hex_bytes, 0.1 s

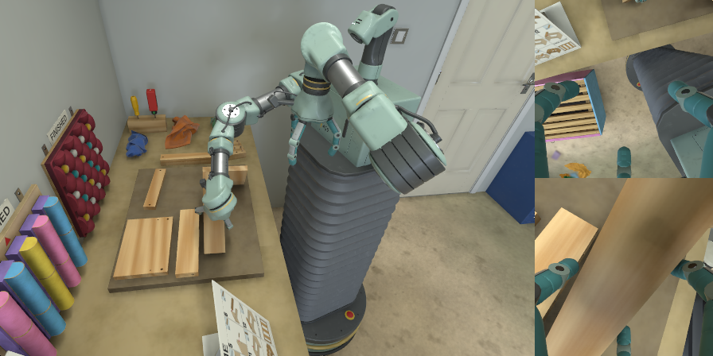R -124 779 772, -12 79 60, 99 2 17, 108, tips 0 -63 147, 53 31 146, -53 31 147. L 121 414 640, 0 100 0, -42 0 91, 108, tips 0 62 147, 54 -31 147, -54 -31 147. Base. Camera 900, 4 63 78, 100 -6 0

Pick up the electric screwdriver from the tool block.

7F980478E7F77F77F93D58008008008008008008008008008008008008008008003D2800800800800800800800800800800800800
